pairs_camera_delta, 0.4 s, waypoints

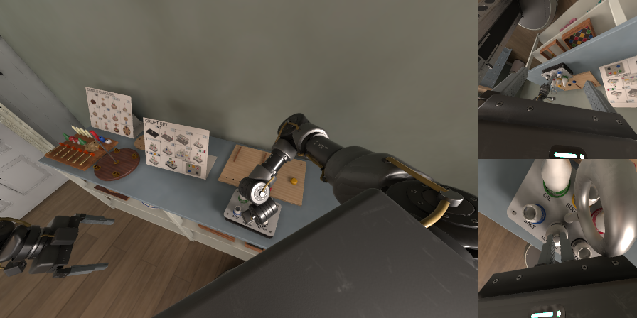R 57 251 723, -11 41 90, 89 -36 27, 12. L -375 234 452, 54 38 75, -33 -72 61, 110. Base. Camera 815, 0 -65 -76

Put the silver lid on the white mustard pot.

R: position x=+0 y=+2 z=+3 rotation rx=-0.4 ry=+0.1 rz=-0.1 grip=-12 | L: position x=+1 y=-1 z=+1 rotation rx=+0.0 ry=+0.1 rz=+0.2 | base forward=+0 left=+0 turn_left=+0.0
